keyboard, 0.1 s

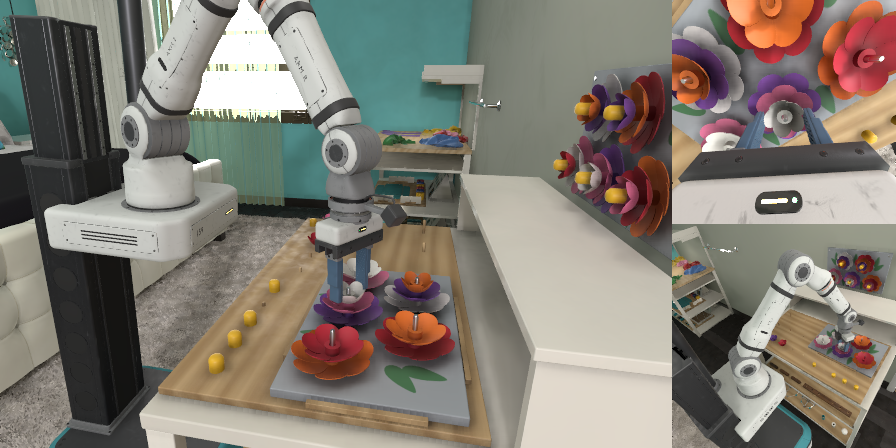R 24 310 603, 0 100 0, -68 0 -73, 53. Base. Camera 1148, 0 32 95, 100 -1 0

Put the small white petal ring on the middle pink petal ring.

> z15
